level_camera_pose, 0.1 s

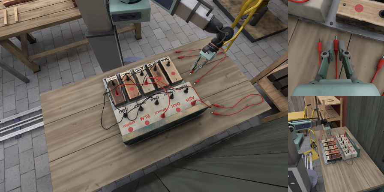R 289 724 494, -53 71 -46, -66 0 75, 11. Base. Camera 1606, -1 91 41, 100 1 0
R572681373447571454434500575011 B500500500

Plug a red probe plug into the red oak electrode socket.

R567665374460584465435501576000
